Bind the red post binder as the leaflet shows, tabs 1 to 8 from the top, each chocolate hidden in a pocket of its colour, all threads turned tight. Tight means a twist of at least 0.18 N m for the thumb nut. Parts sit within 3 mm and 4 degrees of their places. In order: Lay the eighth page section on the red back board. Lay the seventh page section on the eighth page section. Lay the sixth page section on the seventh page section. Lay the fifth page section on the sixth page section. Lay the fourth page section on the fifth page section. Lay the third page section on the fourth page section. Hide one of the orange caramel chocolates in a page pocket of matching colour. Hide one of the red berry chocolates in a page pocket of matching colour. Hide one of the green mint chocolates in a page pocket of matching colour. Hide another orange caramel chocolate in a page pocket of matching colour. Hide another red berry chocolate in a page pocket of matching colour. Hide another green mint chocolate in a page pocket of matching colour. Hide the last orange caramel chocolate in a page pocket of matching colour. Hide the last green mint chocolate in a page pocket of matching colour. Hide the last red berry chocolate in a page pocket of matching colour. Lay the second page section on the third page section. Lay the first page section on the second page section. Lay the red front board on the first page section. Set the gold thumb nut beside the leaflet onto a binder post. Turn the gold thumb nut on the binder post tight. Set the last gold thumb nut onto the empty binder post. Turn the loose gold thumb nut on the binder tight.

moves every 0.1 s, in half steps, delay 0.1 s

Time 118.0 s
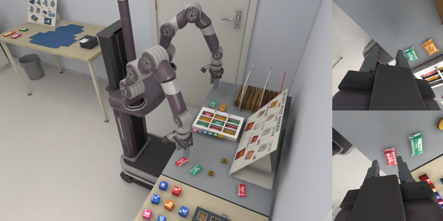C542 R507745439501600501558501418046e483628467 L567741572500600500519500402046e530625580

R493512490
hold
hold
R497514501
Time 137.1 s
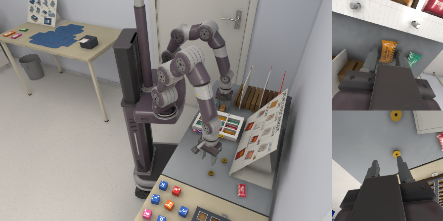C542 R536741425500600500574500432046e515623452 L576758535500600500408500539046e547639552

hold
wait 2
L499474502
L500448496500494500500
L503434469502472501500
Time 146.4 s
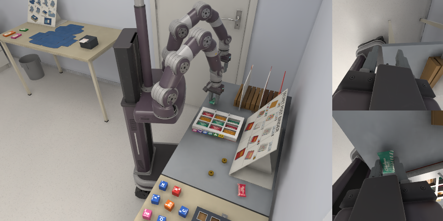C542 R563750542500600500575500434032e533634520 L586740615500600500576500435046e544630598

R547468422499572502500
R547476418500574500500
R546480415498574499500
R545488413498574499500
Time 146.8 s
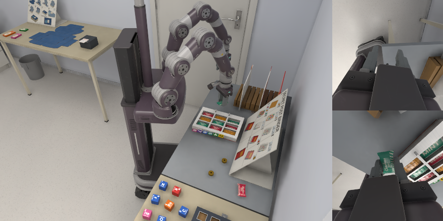C542 R573743526499600501532501405032e536629508 L586740615500600500576500435046e544630598

R542496409498574499500
R533508414498570499500
R526518424498564499500
R517528444498548499500
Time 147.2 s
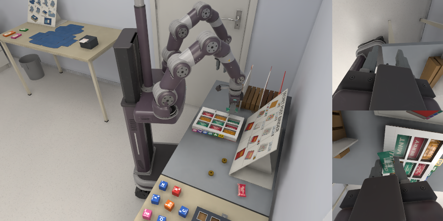C542 R582742507499600501478500402032e540630498 L586740615500600500576500435046e544630598

R509532467499528497500
R502520486499512497500
R498506495
R496500498
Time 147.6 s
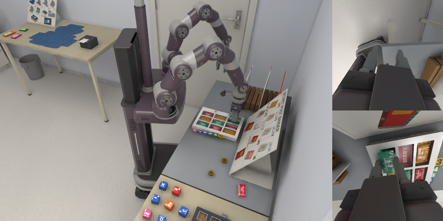C542 R585748499500600500455500411032e544633494 L586740615500600500576500435046e544630598

hold
R498500499
R493510497
R489518495499500502500
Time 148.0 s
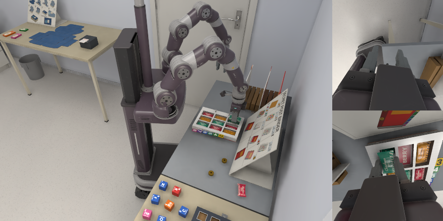C542 R584748499501600500455500411032e544633494 L586740615500600500576500435046e544630598

R493514497
R496508498
hold
hold
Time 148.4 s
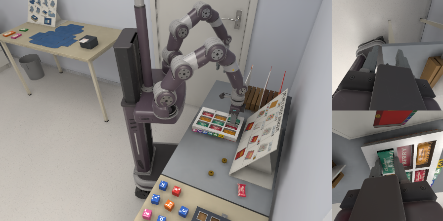C542 R583751499499600499455499411032e546635494 L586740615500600500576500435046e544630598

hold
R498498499500500500514
hold
hold
hold
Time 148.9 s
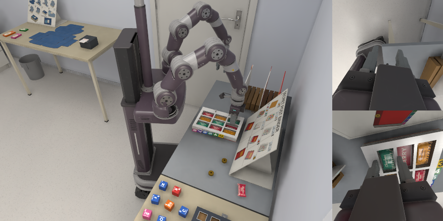C542 R583751499499600499455499411046e546635494 L586740615500600500576500435046e544630598

R498486499
R498462499
R491448476500492500500
R477448439500476500500
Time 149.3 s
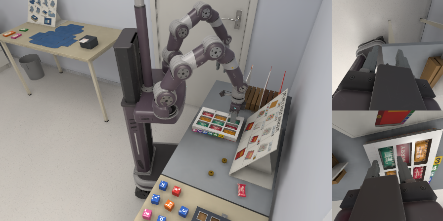C542 R583746498500600499455499410046e544633494 L586740615500600500576500435046e544630598

R467460408500462500500
R463478393499456502500
R460488385499454502500
R461492383497452501500
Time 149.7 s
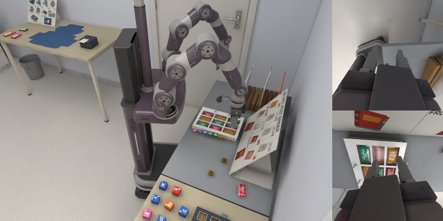C542 R577739481500600500478500402046e536626484 L586740615500600500576500435046e544630598

R461492383497450501500
R461492383497450503500
R461490383497452503500
R460490385497452501500
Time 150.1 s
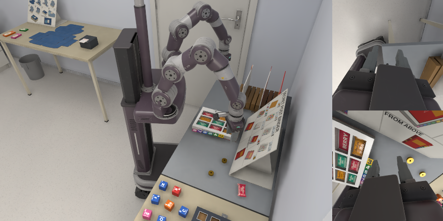C542 R568737453499600500520500402046e530624471 L586740615500600500576500435046e544630598

R460492385497452501500
R461494383497452503500
R464496382497450503500
R471498381496448500500
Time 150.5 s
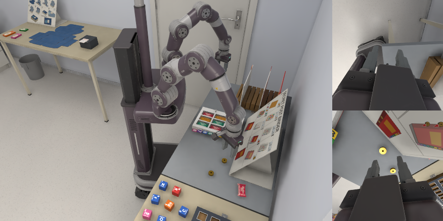C542 R560735428499600500554501416046e526625458 L586740615500600500576500435046e544630598

R488506382497442501500
R511516384497436501500
R538528399498434499500
R556538420498438499500
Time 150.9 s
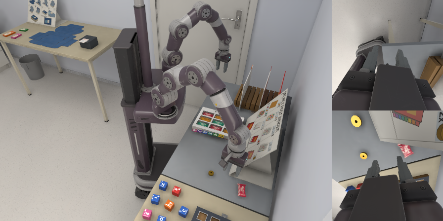C542 R560738403499600500585500448046e526632444 L586740615500600500576500435046e544630598

R555544444498450499500
R539542467498468499500
R522530486499484497500
R508514497499494497500
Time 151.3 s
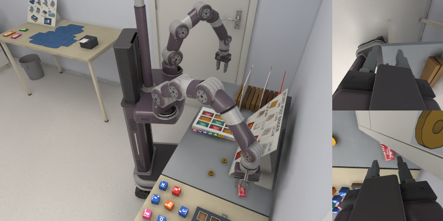C542 R570747392499600500597501477046e533647435 L586740615500600500576500435046e544630598

hold
hold
hold
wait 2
R499498502
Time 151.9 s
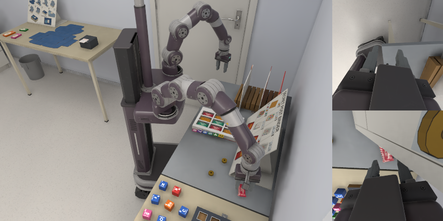C542 R570748392500600500598500479046e534648434 L586740615500600500576500435046e544630598

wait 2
R497514501
R496528500
R496534498
R496536500
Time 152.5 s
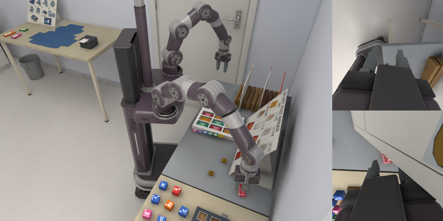C542 R570751392500600500598500479046e534650433 L586740615500600500576500435046e544630598

R497528501
R497520501
hold
hold
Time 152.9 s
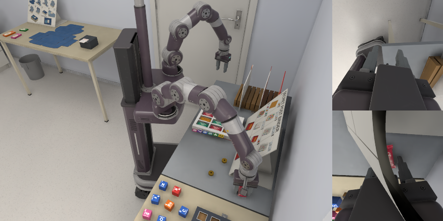C542 R570758392500600500598500479046e536655432 L586740615500600500576500435046e544630598

hold
hold
R499498502500500500483
hold
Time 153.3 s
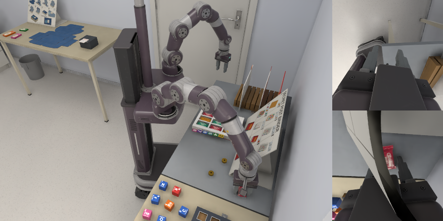C542 R570758392500600500598500479045e536655432 L586740615500600500576500435046e544630598

hold
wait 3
R496472500500498500500
R489446504500494500500
R459432517505480504500
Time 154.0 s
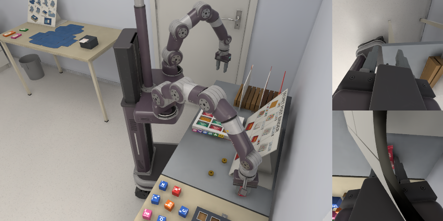C542 R570756392500600500598500479032e535653432 L586740615500600500576500435046e544630598

R431428534509464509500
R432438566509452509500
R450456594507448508500
R480476612505452504500
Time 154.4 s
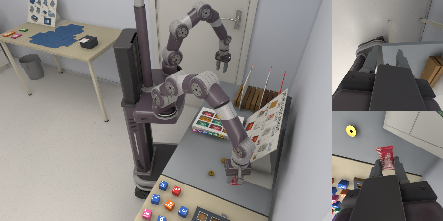C542 R560743398497600503600503499032e528639438 L586740615500600500576500435046e544630598

R505490619502456501500e507456561 Le498500499
R520498624501460498500
R529504623502462496500
R533508621502462496500
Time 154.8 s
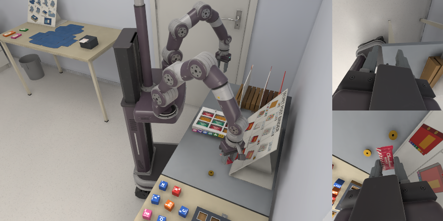C542 R558739422494600503594505534032e528628453 L586740615500600500576500435046e544630598

R536508618502462496500
R540510620502462496500
R542512619502460496500
R541512618503460495500
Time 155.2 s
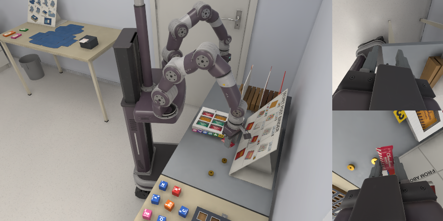C542 R567741451495600500578504562032e533626467 L586740615500600500576500435046e544630598

R541512618503462495500
R538512614502464496500
R535514606502466496500
R527520581503474497500
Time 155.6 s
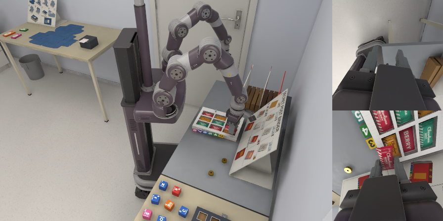C542 R576744476498600499557502582032e539628480 L586740615500600500576500435046e544630598

R516524551503484497500
R509516524
R501504507501498498500
hold
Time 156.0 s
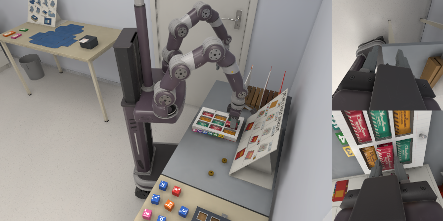C542 R580748488499600499546501589032e543632487 L586740615500600500576500435046e544630598

hold
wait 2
R499500497
hold
hold
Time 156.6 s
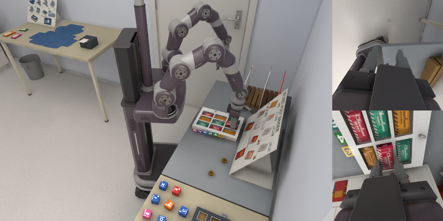C542 R580748488500600500546501589032e543632487 L586740615500600500576500435046e544630598

hold
R499508497
R499516497
R498514499
R498508499
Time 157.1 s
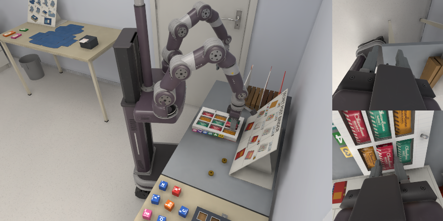C542 R581750488500600500546501589032e544633487 L586740615500600500576500435046e544630598

R498504499
hold
hold
R498498499501500503514 L498498499500500500540
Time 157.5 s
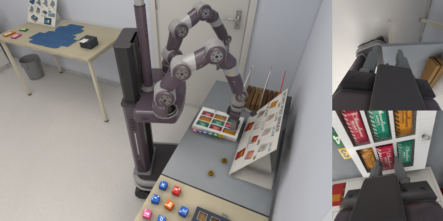C542 R580752488500600500546500589032e545634487 L586740615500600500576500435046e544630598

L498498499500500500540
R498498499500500500500 L500498500500500500540
hold
R498496499
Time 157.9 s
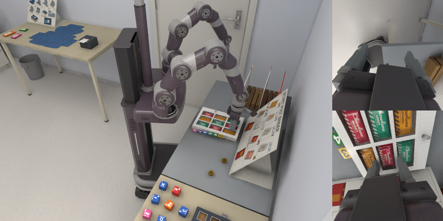C542 R581751488499600500546501589046e545634487 L586740615500600500576500435094e544630598

R498478499
R497458501500502500500
R496452509500520500500
R498454519501540498500
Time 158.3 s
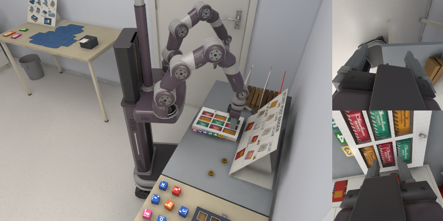C542 R580747488499600500546501589046e543631487 L586740615500600500576500435094e544630598

R499470526501556498500
R499486530500564500500
R498494532500564500500
R497496530502560501500
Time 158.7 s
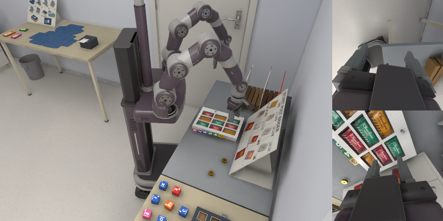C542 R580740493500600500577500564046e539627490 L586740615500600500576500435094e544630598

R499496522502546501500
R498496514501532498500
R499496506501516498500
hold
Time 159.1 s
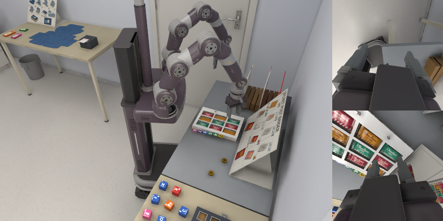C542 R580740499500600500595500533046e538627493 L586740615500600500576500435094e544630598

R498500499
R498500499500500500500
hold
hold
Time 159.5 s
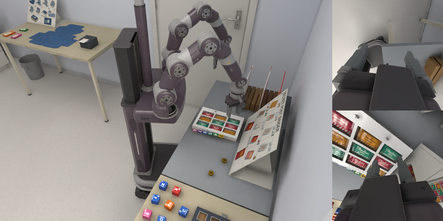C542 R581740499500600500595500531046e538627493 L586740615500600500576500435094e544630598

hold
R498492499 L496492498
R498484499e504484500 L496482498e500484500
R496474498e504486500 L498472499e504472500
R499464497e504464500 L500464500e504464500
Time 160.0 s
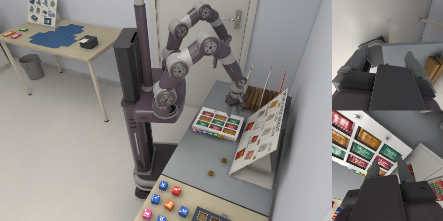C542 R581739499500600500595500531046e538626493 L586739615500600500576500435094e544629598

R498456499e506454501 L496456498e501458498
R498448499e500450500 L499446497e499450497
R496444498e496452500 L498444499e496452498
R498446499e496454498 L498448499e496454498
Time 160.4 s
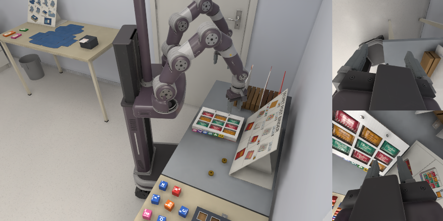C542 R581728499500600500595500531046e538616493 L586729615500600500576500435094e544619598

R498454499e500458500 L498454499e500456500
R498460499e503460499 L498458499e501458498
R499458497e503458499 L498456499e500458500
R496456498e503458499 L498456499e501458498
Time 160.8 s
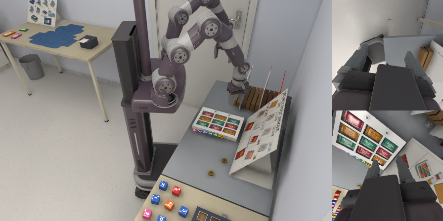C542 R581718499500600500595500531046e537606493 L586718615500600500576500435094e543609597

R496456498e502458501 L498456499e503456499
R498456499e502458501 L498454499e503456499
R498456499e502458501 L499456497e501458498
R498454499e500456500 L499454497e499456497
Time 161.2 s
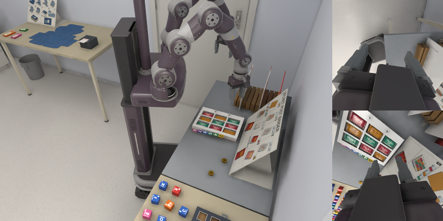C542 R580709499500600500595500531046e537596493 L586710615500600500576500435094e543600597

R498456499e502458501 L498454499e500456500
R498456499e503458499 L496456498e502456501
R496454498e500458500 L498454499e500456500
R496458498e500460500 L498456499e500458500
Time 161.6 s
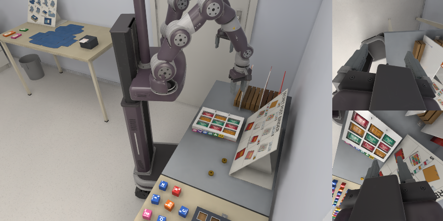C542 R581698499500600500595500531046e537587493 L586699615500600500576500435094e543590597

R499458497e503460499 L498458499e500460500
R499460497e504460500 L496460498e502460501
R498464499e506462501 L498464499e506460501
R496474498e508472502 L498474499e508470502
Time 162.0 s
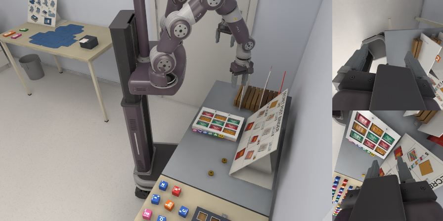C542 R581689499500600500595500531046e538577493 L586690615500600500576500435094e543581597

R498484499e504484500 L498484499e503482499
hold
hold
hold
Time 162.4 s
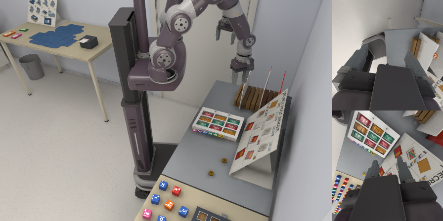C542 R581686499500600500595500531046e539573493 L586687615500600500576500435094e544577598

hold
B501502501
B506512506
B513526513
L503502508500500500500 B519538519
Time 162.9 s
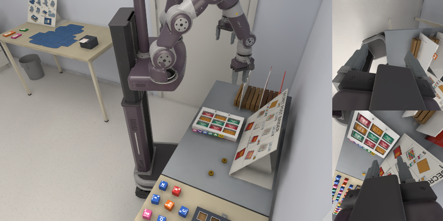C542 R582686500500600500595500531046e540573495 L586686617500600500576500435094e545577600

L507506514 B522544521
B522543521
B517534517
B510521511
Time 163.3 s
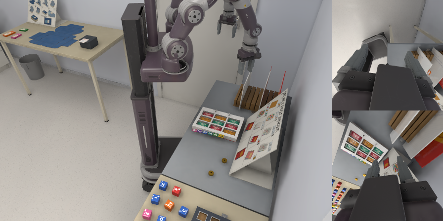C542 R596686526500600499593500537046e553573516 L593687642499600500580500440094e552577621

hold
hold
hold
hold
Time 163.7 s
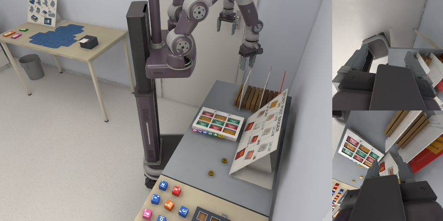C542 R598686532500600499592500539046e556573522 L593686648500600500581500442094e553576626

hold
hold
hold
hold
